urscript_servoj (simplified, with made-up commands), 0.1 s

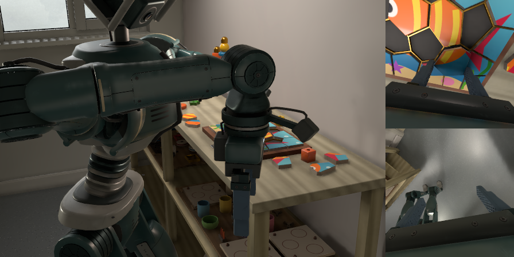R joints -9 109 20 113 -68 92 -152, 357 -394 260, 0 0 -100, 0 -100 0, 110. L joints 106 105 -118 116 -99 80 -134, 283 484 57, 0 -1 -100, 54 -84 1, 65. Torso joints 433. Base. Camera 411 -993 597, -20 92 -33, 98 20 -3
right: servoj([-0.1540, 1.9027, 0.3567, 1.9738, -1.1936, 1.6126, -2.6447])
right: rq_move(0)
left: servoj([1.8491, 1.8317, -2.0631, 2.0263, -1.7246, 1.4048, -2.3414])
left: rq_move(103)
set_torso([0.433])
set_base([0.000, 0.000, 0.0000])

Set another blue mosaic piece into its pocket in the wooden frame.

left: servoj([1.8472, 1.8319, -2.0646, 2.0290, -1.7306, 1.4007, -2.3378])
left: rq_move(110)
